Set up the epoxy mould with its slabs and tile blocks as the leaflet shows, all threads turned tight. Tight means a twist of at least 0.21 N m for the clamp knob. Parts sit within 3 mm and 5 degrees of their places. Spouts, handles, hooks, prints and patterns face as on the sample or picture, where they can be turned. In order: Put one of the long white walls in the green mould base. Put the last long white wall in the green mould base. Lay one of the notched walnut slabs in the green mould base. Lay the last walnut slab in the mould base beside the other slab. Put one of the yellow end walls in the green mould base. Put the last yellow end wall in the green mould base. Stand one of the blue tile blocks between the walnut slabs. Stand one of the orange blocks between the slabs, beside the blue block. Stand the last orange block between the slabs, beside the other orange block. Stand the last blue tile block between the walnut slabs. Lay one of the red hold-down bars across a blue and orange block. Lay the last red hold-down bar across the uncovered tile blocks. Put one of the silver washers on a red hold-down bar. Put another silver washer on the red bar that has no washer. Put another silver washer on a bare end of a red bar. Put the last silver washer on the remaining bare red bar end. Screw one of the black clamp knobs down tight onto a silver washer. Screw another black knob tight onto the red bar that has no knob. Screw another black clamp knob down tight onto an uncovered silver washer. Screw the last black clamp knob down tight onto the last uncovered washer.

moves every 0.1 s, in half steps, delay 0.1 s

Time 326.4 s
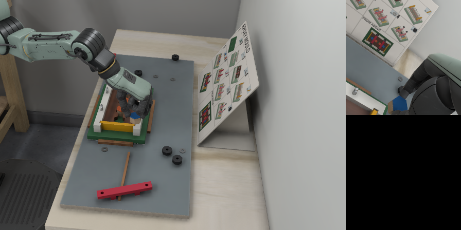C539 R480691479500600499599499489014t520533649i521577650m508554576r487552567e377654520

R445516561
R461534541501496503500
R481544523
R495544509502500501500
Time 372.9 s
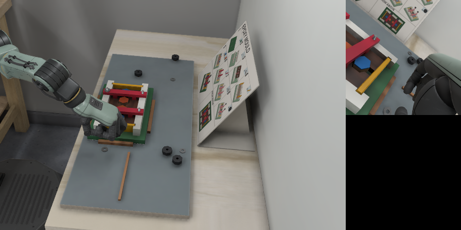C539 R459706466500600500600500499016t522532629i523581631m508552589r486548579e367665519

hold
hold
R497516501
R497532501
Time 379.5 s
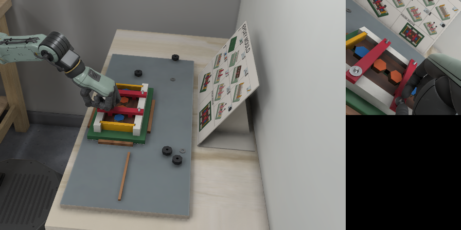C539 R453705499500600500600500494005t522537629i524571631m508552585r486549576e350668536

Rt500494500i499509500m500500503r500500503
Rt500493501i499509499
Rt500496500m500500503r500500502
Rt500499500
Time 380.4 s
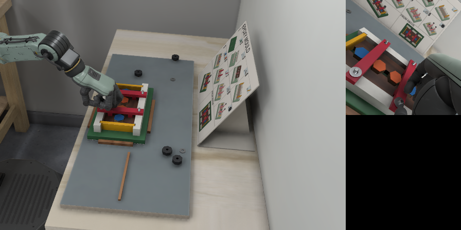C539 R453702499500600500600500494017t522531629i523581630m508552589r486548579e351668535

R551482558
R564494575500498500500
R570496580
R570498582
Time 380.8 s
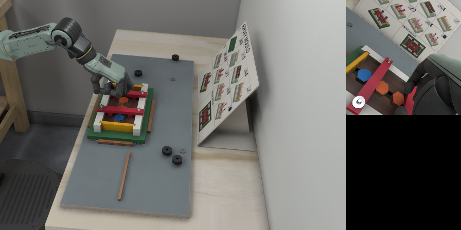C539 R464698512500600500600500495016t522532628i523581630m508552589r486548579e358668534

R568500581501498498500
R568500579
R568500579501498498500
R570500580
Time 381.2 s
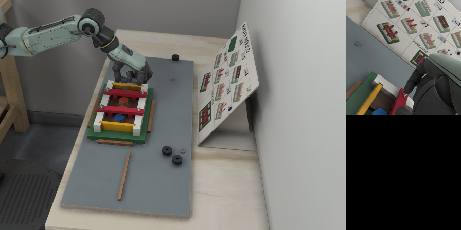C539 R478698528500600499600500496016t522532628i523580630m508552589r486548579e366667534

R570500580503498499500
R570500582
R568498579501498498500
R568498579
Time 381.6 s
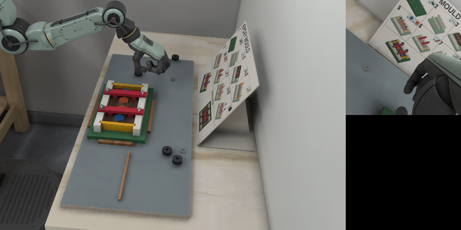C539 R493698546499600500600501497016t522532628i523580630m508552589r486548579e380663538

R568502579501498498500
R564514573501496498500
R555526564
R535534539
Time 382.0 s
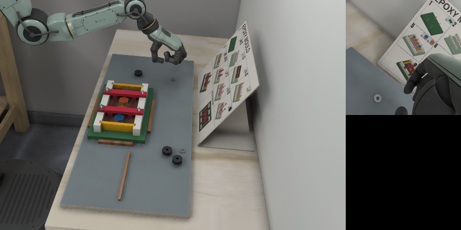C539 R508699563500600499600500499016t522532628i523580630m508552589r486548579e395657545

R514536514
R502526501
R499510497
hold
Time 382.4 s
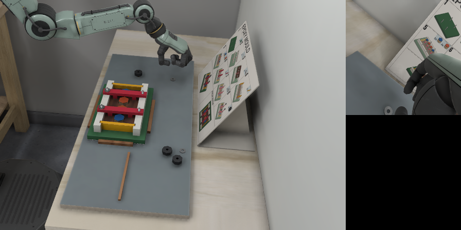C539 R513706569500600500600500499016t522532628i523580630m508552589r486548579e399655547

R501502498
hold
hold
hold
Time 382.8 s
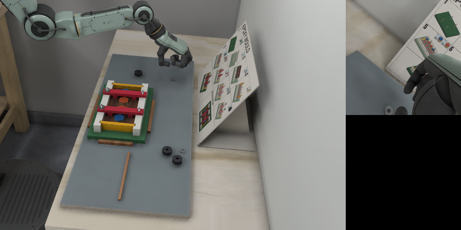C539 R513706569500600500600500499016t522532628i523580630m508552589r486548579e398655547

hold
R500516500
R501532498
R501546498
R501552498
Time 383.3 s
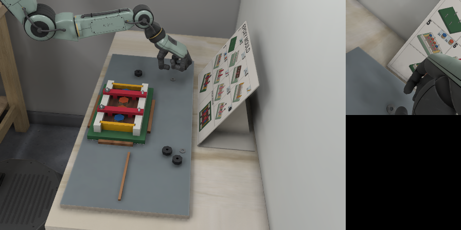C539 R513713568500600500600500499016t522532628i523580630m508552589r486548579e398655547

R501546498
R500534500
R500522500
R500512500t500501500i500499500
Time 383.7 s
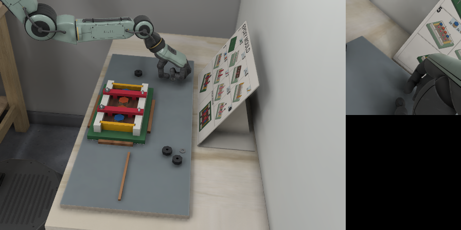C539 R513721568500600500600500499016t522532628i523580630m508552589r486548579e399655547

R500506500t500504500i500496500
hold
Rt500504500i501496500
Ri501496500
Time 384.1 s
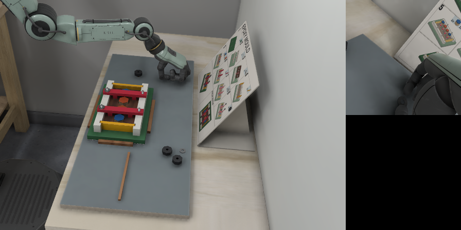C539 R513722568500600500600500499011t522535628i523577630m508552589r486548579e399655547

Rt500502500i501496500
Rt500502500i500496500
Rt500502500i500496500
Rt500503500i500496500
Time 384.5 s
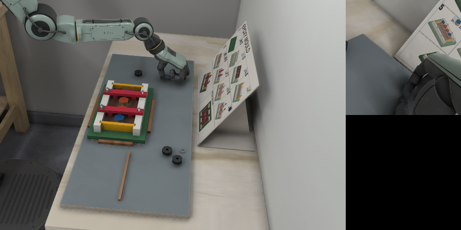C539 R513722568500600500600500499006t522538628i524573630m508552589r486548579e399655547

Rt500499500i500501500
Ri500500499m500500499r500500499
Rm500500498r500500498
Rt500501499i500498500m500500497r500500497
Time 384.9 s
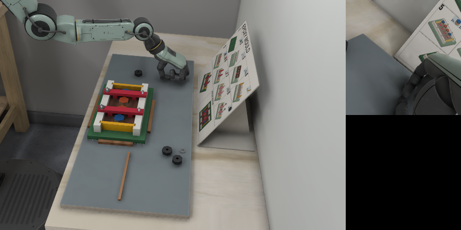C539 R513722568500600500600500499006t522538629i524572630m508552589r486548579e399655547

R500500500t500501500m500500497
Rr500500498
R500496500
R500490500t500502500m500500499
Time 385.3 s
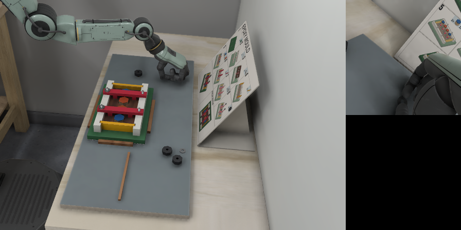C539 R513721568500600500600500499005t522538629i524571630m508552586r486549576e399655547

R500486500i500499500
R500482500
R500480500
R500482500t500502499i500498499
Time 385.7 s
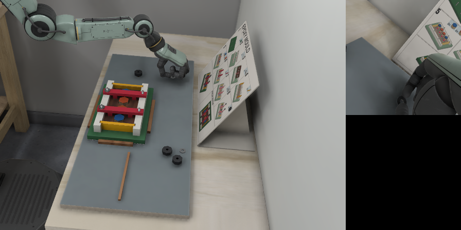C539 R513718568501600500600499499004t522538629i524571630m508552585r486549576e399655547

hold
hold
R500500500
hold
R500496500
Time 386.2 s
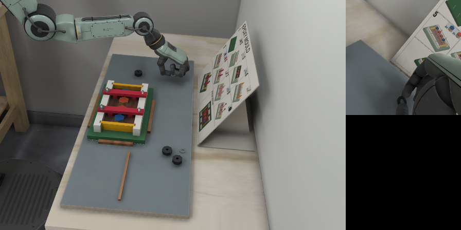C539 R513717568500600500600500499004t522538629i524571630m508552585r486549576e398655547

R500476500
R499454497
R492430488
R483418472
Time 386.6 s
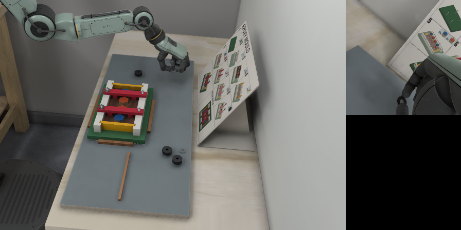C539 R513709568501600500600499499004t522538629i524571630m508552585r486549576e398655547

R467438445499502502500
R451470420
R445490407499504502500
R444498404
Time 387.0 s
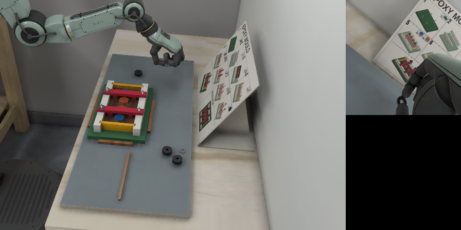C539 R505698554501600500600499498004t522538629i524571630m508552585r486549576e392659542

R442502403500504500500
R444502406
R445502409499504502500
R449504414
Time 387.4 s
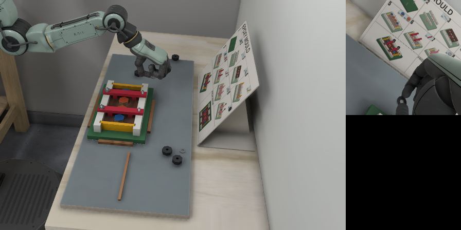C539 R493698533501600500600499495004t522538629i524571630m508552585r486549576e380664536

R463512439499502502500
R479518464
R491516484
hold
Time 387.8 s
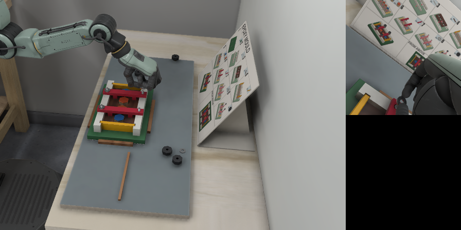C539 R485701521500600500600500494004t522538629i524571630m508552585r486549576e373665533

R500502500
hold
hold
hold
R502504501
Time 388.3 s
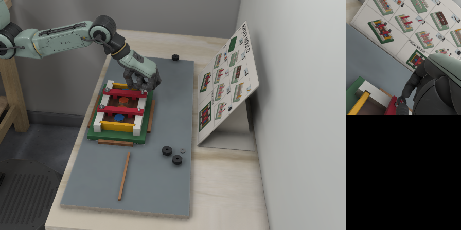C539 R485701521500600500600500494004t522538629i524571630m508552585r486549576e373665533

R503510499
R501514498
R501514498
hold
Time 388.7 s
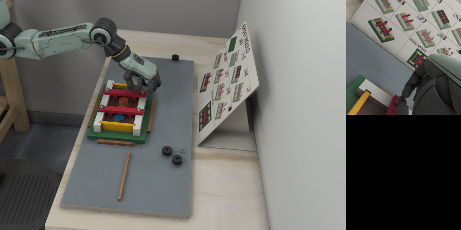C539 R486704521500600500600500494004t522538629i524571630m508552585r486549576e372666533

hold
hold
R500504500
R498508499
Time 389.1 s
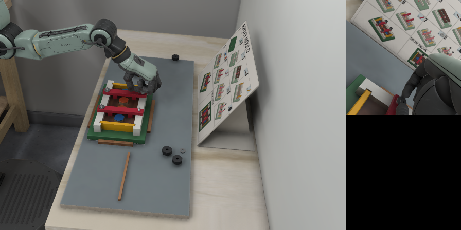C539 R486704521500600500600500494004t522538629i524571630m508552585r486549576e372666533

Rt500501500i500499500
Rt500499500i500501500
hold
Rt500498500i500502500
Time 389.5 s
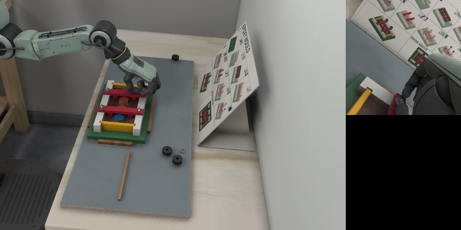C539 R485705521500600500600500494005t522538629i524571630m508552585r486549576e372666533

Rt500496500i499506500m500500502r500500502
Rt500493501i499509500m500500503r500500503
Rt500494500i499508500m500500504r500500503
Rt500497500r500500502
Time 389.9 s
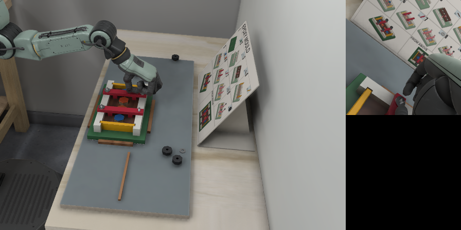C539 R485705521500600500600500494014t522533629i523578630m508552587r486548578e372666533

hold
Rr500500501
R500496500
R500480500
R503464497500502500500
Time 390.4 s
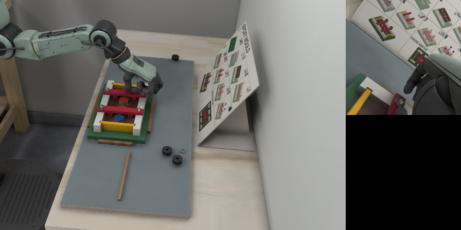C539 R485704521500600500600500494017t522531629i523581631m508552589r486548580e372666533

R519466471500512500500
R536478443500522500500
R547490426500530500500
R554496418500532500500
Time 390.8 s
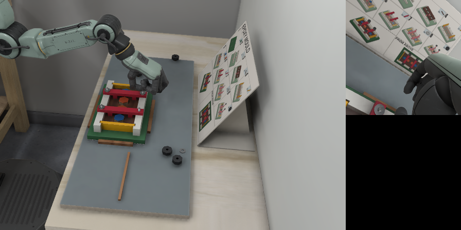C539 R491698513500600500598500482017t522531629i523581631m508552589r486548580e378664531

R555498416500534500500
R553500415498534499500
R553500415498534499500
R553498415498534499500
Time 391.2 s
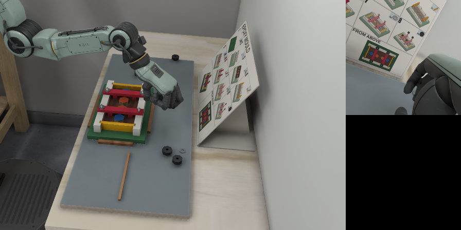C539 R503698494500600500591501458017t522531629i523581631m508552589r486548580e391659525

R553498415498534499500
R554502418498532499500
R548514428498530499500
R539528438499526497500
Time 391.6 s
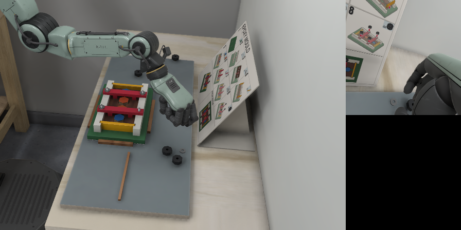C539 R515698476499600501577501437017t522531629i523581631m508552589r486548580e406649518

R524536460497516497500
R510536485496506499500
R503526499498502499500
hold
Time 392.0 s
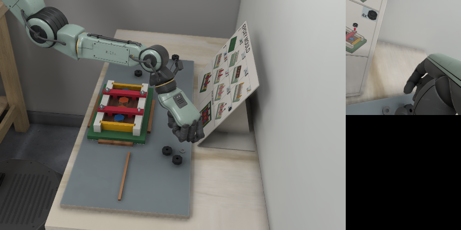C539 R519706469500600500570501429017t522531629i523581631m508552589r486548580e414642515

hold
R500502500
hold
hold
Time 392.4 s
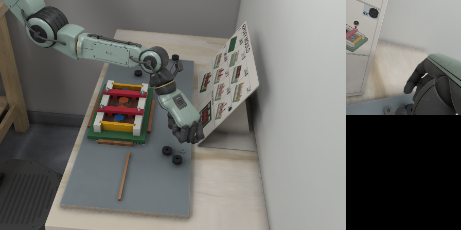C539 R520706469500600500570500429017t522531629i523581631m508552589r486548580e414642515

R500516500
R500534500
R501546498
R501550498
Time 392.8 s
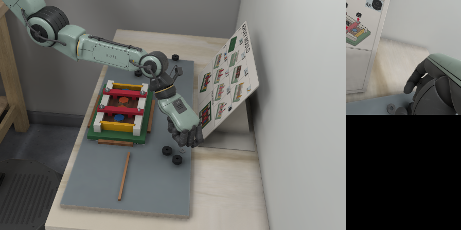C539 R520711469500600500570500429017t522531629i523581631m508552589r486548580e414641514

R500546500
R500536500
R500522500
R498512499t500502500i500498500
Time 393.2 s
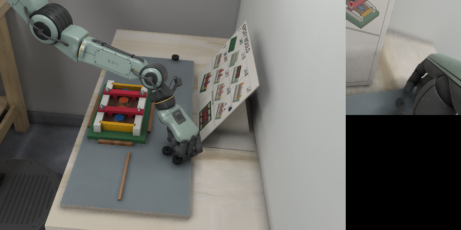C539 R520721468500600500570500429017t522531629i523581631m508552589r486548580e417639513

R500506500t500505500i500495500
R500504500
Ri501495500
Ri501495500
